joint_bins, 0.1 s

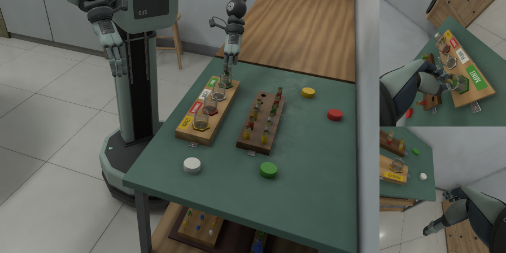R joints 152 51 46 117 62 -4 -29, 492 -263 232, 0 0 -100, 100 0 0, 81, tips 13 -10 103, 18 89 104, 3 90 105, -11 90 102. L joints 144 38 25 131 19 9 -49, 439 154 101, 0 1 -100, -81 58 1, 11, tips 13 -27 105, 20 -51 106, 5 -51 105, -9 -34 51. Torso joints 669. Base. Camera 1320 -500 667, -69 39 -61, 48 88 3

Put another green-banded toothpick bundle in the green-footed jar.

128 128 128 128 128 128 128 255 128 128 128 128 128 128 128 128 128 128 128 128 128 125 129 129 131 130 139 0 128 128 128 128 128 128 128 128 128 128 128 128 128 128 128 128
